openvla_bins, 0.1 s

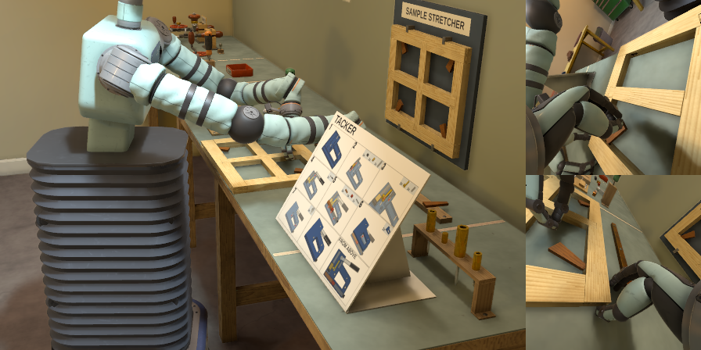R 205 0 1811, -17 90 40, 29 -35 89, 40, tips 13 13 105, 18 65 105, 4 65 105. L 78 -55 1856, 17 93 34, 21 -37 91, 1, tips 13 -35 102, 18 -46 104, 3 -51 104. Base. Camera 693, 0 -93 -37

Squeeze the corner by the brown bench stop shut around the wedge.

127 128 128 128 128 128 124 128 128 128 128 128 128 128 128 128 128 133 130 128 128 128 39 128 128 128 128 128 128 128 128 128 128 128 128
